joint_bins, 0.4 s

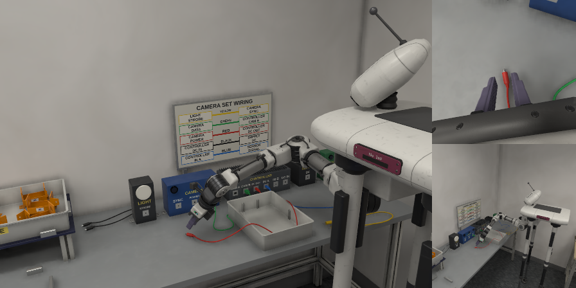R joints 10 98 -100 109 62 -64 72, 680 401 61, 44 33 -84, 61 -80 0, 26. Torso joints 598. Base. Camera -593 829 838, 87 -37 -32, -40 -92 -3

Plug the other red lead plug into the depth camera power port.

122 119 118 117 123 133 126 60 129 128 128 128
